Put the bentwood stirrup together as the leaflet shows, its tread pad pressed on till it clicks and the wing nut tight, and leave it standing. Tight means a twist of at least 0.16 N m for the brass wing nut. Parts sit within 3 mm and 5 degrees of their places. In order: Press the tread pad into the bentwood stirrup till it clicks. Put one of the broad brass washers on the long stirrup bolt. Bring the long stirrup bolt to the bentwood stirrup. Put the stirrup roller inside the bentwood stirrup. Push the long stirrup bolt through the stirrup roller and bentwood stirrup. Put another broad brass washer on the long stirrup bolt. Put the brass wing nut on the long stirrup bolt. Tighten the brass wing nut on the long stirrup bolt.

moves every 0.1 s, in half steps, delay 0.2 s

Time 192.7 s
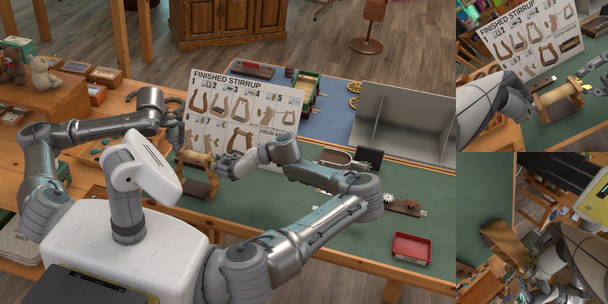C539 R501757554421521558449531419010t515532634i516569636m507547580r489544572e591713472 L470756565510596475469479407000t518455633i517433635m507451567r489453560e373728536

Rt502510498 Lt499466482
Lt499466482
Lt499466482
Lt499466482
Lt499466482
Lt499466482
Lt499466482
R500502498520500498500i499499500 Lt499466482
R502506496551500492500 Lt499466482
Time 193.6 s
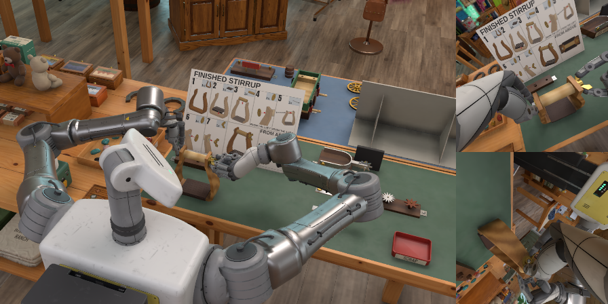C539 R501757554421521557449530419010t515531634i516569635m507547580r489544572e590713472 L470756565510596475469479407000t518455633i517433635m507451567r489453560e373728536

R504508494571496488500t502508498i499501500 Lt499466482
R504508494579492487500t501506497e521534470 Lt499467483i509548469
R508506495571490486500t501505498i499501499e516532473 Lt499483493i504526489
R515504493555492489500t501505499i500499500 Lt500499500i500499501
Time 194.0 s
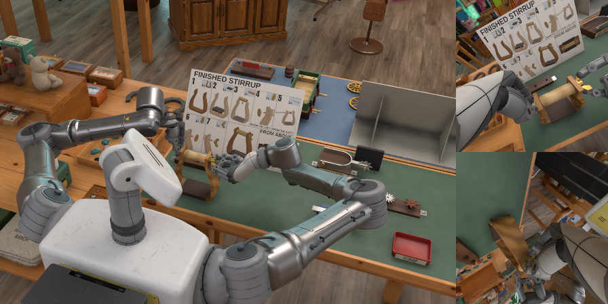C539 R502758554420504560454560435008t516534634i516569636m507548580r489544572e595718466 L471756565511596475469480407000t518456633i518434635m507451567r489453560e373728536

R529502490541494489500t500499500i500503500 Lt500499499
R542498483531494491500t498490501i500507500 L498498498i500496501
R546486482527494488500t497484501i500510500 L496498498t500499499
R542476483528492482500t497483501i500511500 L496498500i500498499
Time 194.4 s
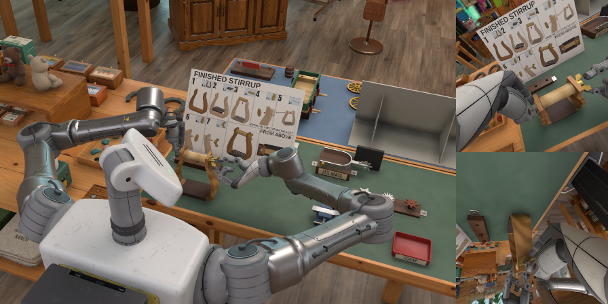C539 R506758553417489555463584460006t517537633i516571635m507548580r489544572e599722459 L470756566511596476469480407001t517459634i517433636m507452567r489453560e373728536

R535468487530492478500i500508500 L494488503t499505500i500494500m500500501r500501501
R531468489530492476500 L487472509t499508500i500496500m500501506r500502505
R531468489530492476500 L481452510t499509500i500496500
R531466489530490476500 L475438510t498510500i499495500m500501507r500501506
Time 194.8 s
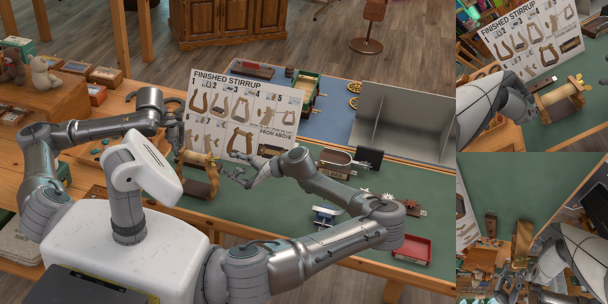C539 R514754549413490548476594477030t513519634i516583635m507548580r489544572e603717453 L470755566511596476470480407005t517461633i517428635m507452568r489454561e372727536

R531466487530490478500 L463424509t498510501i499491500m500500506r500501505
R531466487530490478500e512468479 L453410510t498511501i499489501m500500506r500501505
R529470486528492478500 L453410510t498510500i500490500
R525472488524492480500 L459426509t499507500i500495500r500501502
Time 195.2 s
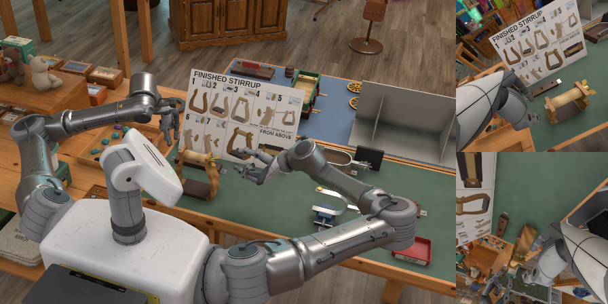C539 R521747547409495541493600497031t513518634i516584635m507548580r489544572e606710448 L463742569511596476470480407021t515473634i516420635m507453577r489456568e368718535

R517482493515496487500 L473454506i500499500
R508490499506498495500 L490478501i500502500r500500501
Lm499500501
Li500503500
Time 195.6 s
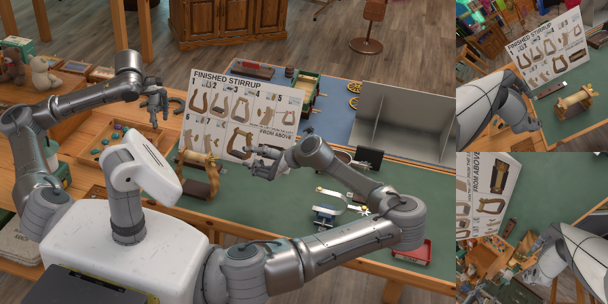C539 R525743545407501536505599511031t513518634i516584635m507548580r489544572e607706445 L457729571511596476470480407033t513482634i516413636m507453579r489457571e365712534

hold
R498498496 Li500501500
hold
L498498498
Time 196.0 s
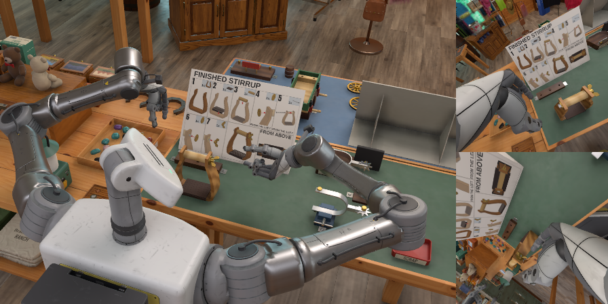C539 R525743545407501536505599511031t513518634i516584635m507548580r489544572e607706445 L457729571511596476470480407031t513482634i516416636m506453580r489456571e365712534

hold
hold
hold
hold
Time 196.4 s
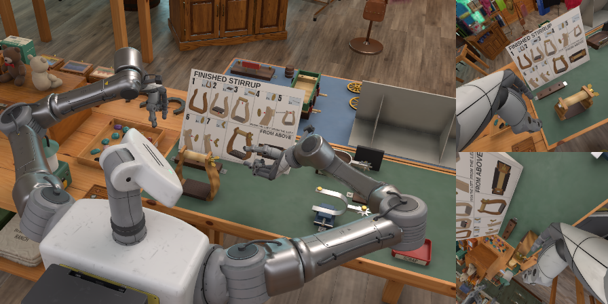C539 R525743545407501536505599511031t513518634i516584635m507548580r489544572e607706445 L457729571511596476470480407031t513482634i516416636m506453580r489456571e365712534

hold
hold
hold
hold
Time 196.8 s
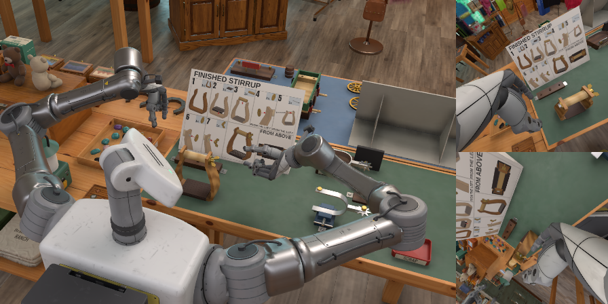C539 R525743545407501536505599511031t513518634i516584635m507548580r489544572e607706445 L457729571511596476470480407032t513482634i516416636m506453580r489456571e365712534

done
